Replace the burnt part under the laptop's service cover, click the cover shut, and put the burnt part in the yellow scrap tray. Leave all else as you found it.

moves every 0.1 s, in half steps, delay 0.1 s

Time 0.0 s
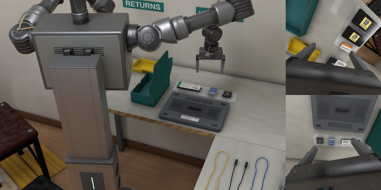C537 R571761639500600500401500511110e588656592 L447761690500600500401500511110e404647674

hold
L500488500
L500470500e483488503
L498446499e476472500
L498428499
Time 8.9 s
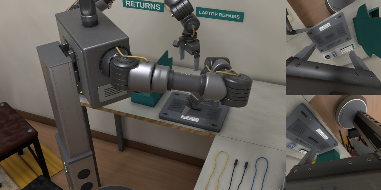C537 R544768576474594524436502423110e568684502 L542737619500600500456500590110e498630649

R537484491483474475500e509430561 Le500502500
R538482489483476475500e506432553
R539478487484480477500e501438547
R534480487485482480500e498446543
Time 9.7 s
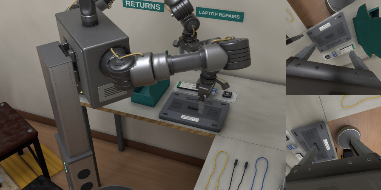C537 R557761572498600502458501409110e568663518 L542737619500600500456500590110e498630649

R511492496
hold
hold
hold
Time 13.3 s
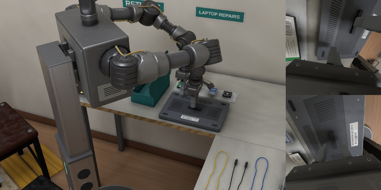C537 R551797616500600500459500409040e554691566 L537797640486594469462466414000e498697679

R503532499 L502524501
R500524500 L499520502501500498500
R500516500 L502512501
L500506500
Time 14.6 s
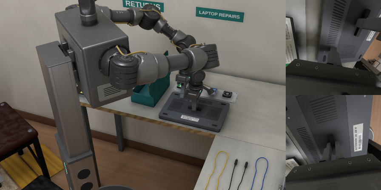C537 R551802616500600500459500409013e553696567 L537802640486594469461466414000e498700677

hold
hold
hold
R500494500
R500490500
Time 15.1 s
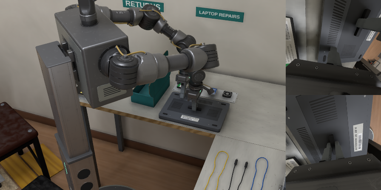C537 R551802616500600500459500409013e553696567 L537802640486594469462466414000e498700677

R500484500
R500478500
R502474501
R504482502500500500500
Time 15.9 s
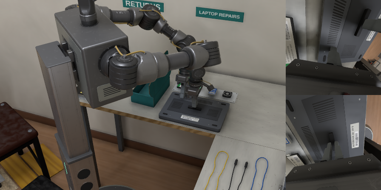C537 R551797616500600500459500409000e554692566 L537802640486594469461466414000e498700677

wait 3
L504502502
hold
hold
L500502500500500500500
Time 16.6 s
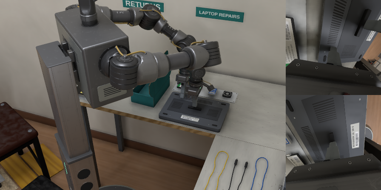C537 R551797616500600500459500409000e555692566 L538802640486594469462466414000e498700677

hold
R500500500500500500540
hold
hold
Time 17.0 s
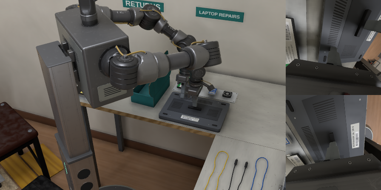C537 R551797616500600500459500409003e554692566 L538802640486594469462466414000e498700677

hold
hold
hold
hold
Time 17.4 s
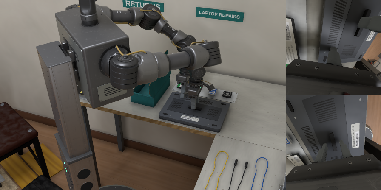C537 R551797616500600500459500409040e554692566 L538802640486594469462466414000e498700677

hold
R500502500
R500512500
R498522499
R498524499
R500518500
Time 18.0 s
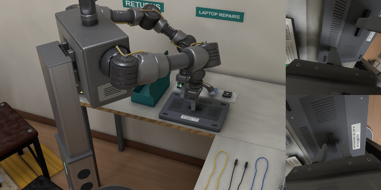C537 R551800616500600500459500409040e554695566 L538802640486594469462466414000e498700677

R500510500
hold
hold
R500500500500500500460
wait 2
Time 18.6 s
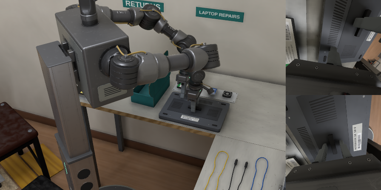C537 R551801616500600500459500409036e553695566 L538802640486594469462466414000e498700677

hold
hold
hold
hold
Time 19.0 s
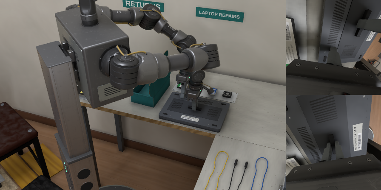C537 R551801616500600500459500409013e553695566 L538802640486594469462466414000e498700677

hold
R500490500
R500480500
R500476500
R500480500
R501488498
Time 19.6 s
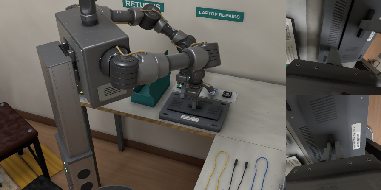C537 R551798616500600500459500409013e554693566 L538802640486594469462466414000e498700677

hold
R500498500
hold
hold
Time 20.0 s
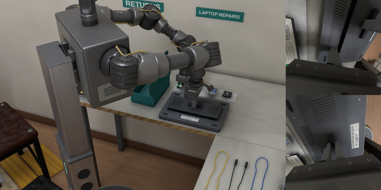C537 R551797616500600500459500409013e555692566 L538802640486594469462466414000e498700677

R511496481 L500490500
R521492459 L501476498
R533484434 L505460494503500499500
R538480418 L509452484508500497500
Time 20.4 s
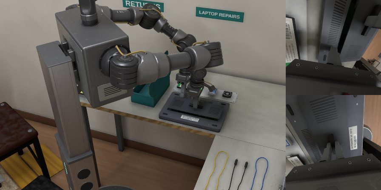C537 R554796609500600500459500409013e559691559 L538798640486594469461466414000e498697678

R546476404e541470415 L516452470514500493500
R546478400e536466411 L524456454518500490500
R548476396 L528462444519500491500
R547476398 L529466445519500491500
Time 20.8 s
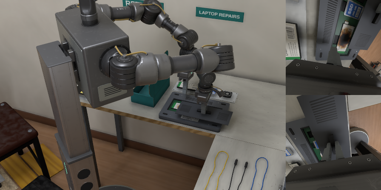C537 R562792593500600500459500409013e566684541 L541790634491597478460476411000e502690674

R549476399 L529472447519500493500
R548478401 L527476451519500493500
R544478408 L523482455516500494500
R538480418e504492414 L520484461514500493500
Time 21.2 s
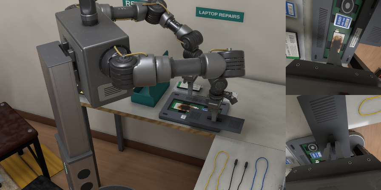C537 R572787573500600500459500409013e569680522 L547785624495599491459490409000e507686661

R531484433 L516486470511500494500
R526486444 L514490474509500495500
R522488457 L512490479506500496500
R514492469 L509494484506500496500
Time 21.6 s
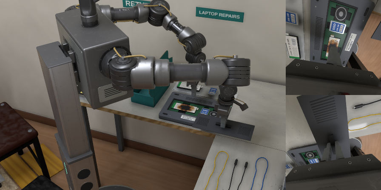C537 R578784560500600500459500409013e569678510 L550782617499600498459498409000e509684653

R508496484 L506496492
hold
hold
hold
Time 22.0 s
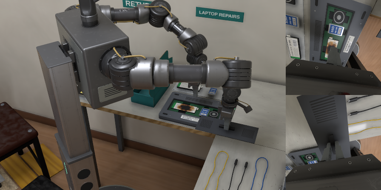C537 R579783556500600500459500409013e569678508 L551782616500600500459500409000e510684651

hold
R500498500 L483512508500500500540
L467526514500500500540
L452542522500500500540
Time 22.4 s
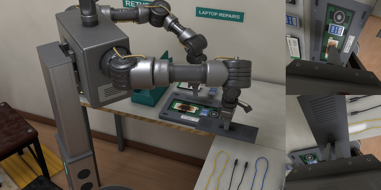C537 R579783556500600500459500409013e569678508 L548784617500600500459500409005e509685654

L449550525500500500540
L452552522499500502540
L462548516499500502528
L476540509
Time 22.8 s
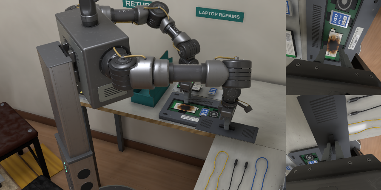C537 R579783557500600500459500409013e569678508 L540792621500600500459500409055e507692661

L487532505
L495518502
hold
hold
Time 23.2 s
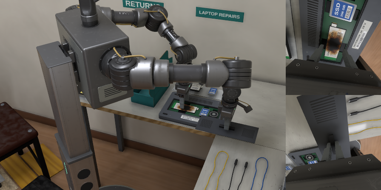C537 R579783556500600500459500409013e569678508 L538798622500600500459500409062e506695661

L500500500
hold
L501508498
L501520498501500498500
L500528500
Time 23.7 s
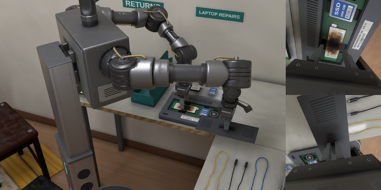C537 R579783557500600500459500409013e569678508 L538800622500600500459500409062e506696661

L500528500
L500522500
L500520500
L500514500
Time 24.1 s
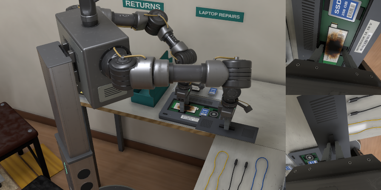C537 R579783557500600500459500409013e569678508 L538805622500600500459500409062e505700659

hold
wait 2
L499500502500500500460
L499500502500500500460
L500500500500500500460
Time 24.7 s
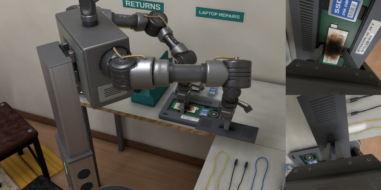C537 R579783557500600500459500409013e569678508 L538805622500600500459500409062e505700659

hold
L500500500500500500490
L500500500500500500490
R500500500 L500500500500500500490
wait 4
L500484500
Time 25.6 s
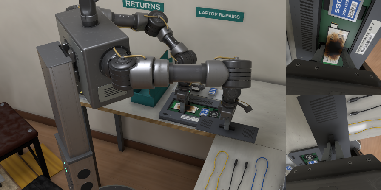C537 R579783557500600500459500409013e569678508 L538805622500600500459500409053e505700659

L501468503
L504446515
L509434533e502444529
L520434562
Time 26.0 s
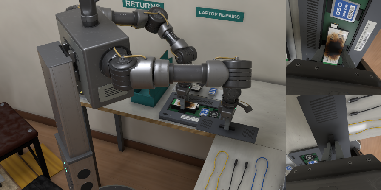C537 R579783556500600500459500409013e569678508 L539797624501600500459500409053e506694663

L527444589
L533456605
L536462609500502500500
L536466609
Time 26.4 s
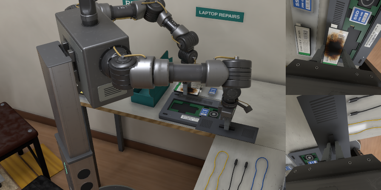C537 R579783557500600500459500409013e569678508 L546787646500600500458500409053e503685673

L535468611500502500500
L536470613500502500500
L532472612
L527474614501502498500
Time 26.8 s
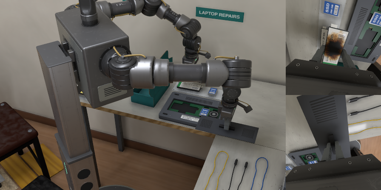C537 R579783557500600500459500409013e569678508 L552782665500600500457500409053e500681679

L516476613501502498500
L496480615
L475484612502502501500e470496546
L450494605502504501500e455496565
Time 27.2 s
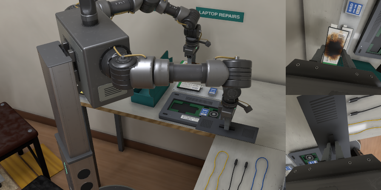C537 R579783556500600500459500409013e569678508 L551777690500600500456500410053e496679685

L430502595
L411508578
L402512565500502500500
L394516553
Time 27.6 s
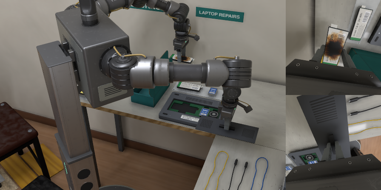C537 R579783557500600500459500409013e569678508 L537779704500600501455501411053e483677702

L392520549
L392522547
L393524546e405518562
L401528543
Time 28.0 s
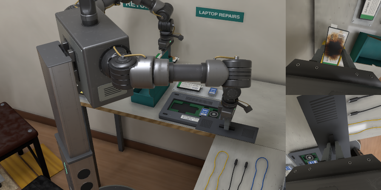C537 R579783557500600500459500409013e569678508 L516783713500600501454501411053e465678715

L413530537
L431532530
L449536521
L470534513500502500500
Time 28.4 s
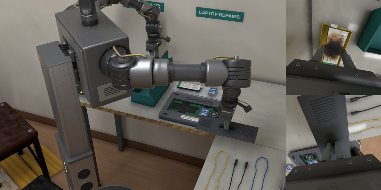C537 R579783557500600500459500409013e569678508 L501790720500600500454500411053e453682721

L486530507
L497518503
L500506500
hold
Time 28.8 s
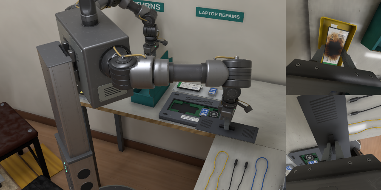C537 R579783557500600500459500409013e569678508 L499794721500600500453500412053e452685721

hold
hold
L498518499
L497538501
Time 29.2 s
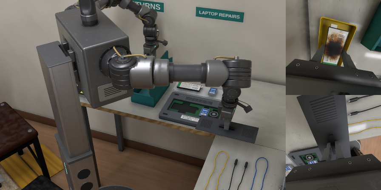C537 R579783557500600500459500409013e569678508 L499796720500600500453500412053e453685721

L497552501
L498548504
L497540501
L497528501
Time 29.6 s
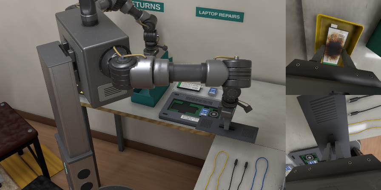C537 R579783557500600500459500409013e569678508 L499805721500600500453500412053e455692720

hold
L498504499
hold
hold
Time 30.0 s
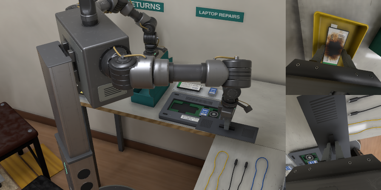C537 R579783557500600500459500409013e569678508 L499807721500600500453500412053e455693719

hold
L500500500500500500511
hold
hold
hold
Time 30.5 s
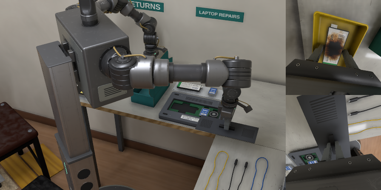C537 R579783557500600500459500409013e569678508 L499807721500600500453500412064e455693719

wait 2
L500486500
L500464500
L510440498
L526422488
L550420477
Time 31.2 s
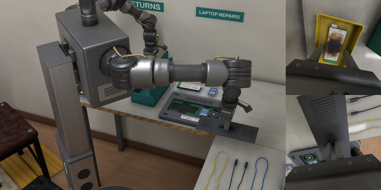C537 R579783557500600500459500409013e569678508 L500799721500600500453500412064e454687721

L577432467
L596448458
L607456454500498500500e591478451
L607462454500496500500
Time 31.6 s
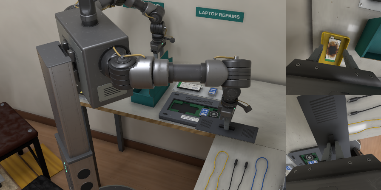C537 R579783557500600500459500409013e569678508 L518785713500600500454500411064e467681714

L605466454500496500500
L602470450500496500500
L603472444500496500500
L598478435500494500500
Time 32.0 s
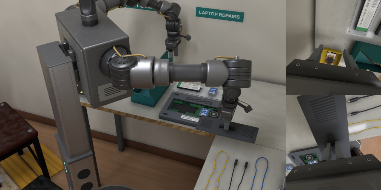C537 R579783557500600500459500409013e569678508 L538779703500600500456500410064e484680701

L589488422
L567504407500496500500
L536522398501496498500
L506536400501494498500
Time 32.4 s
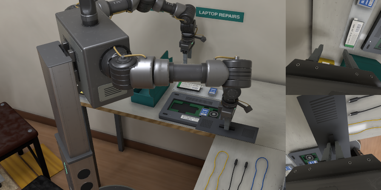C537 R579783556500600500459500409013e569678508 L552778688500600500459500409064e496683686

L490546412
L487550428500496500500
L487554446
L493550464
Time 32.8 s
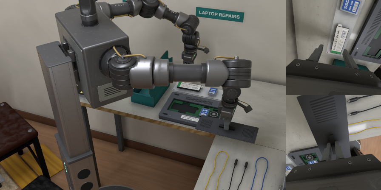C537 R579783557500600500459500409013e569678508 L550789671500600500462500408064e498689682

L495542482
L498526495
L500514500
hold
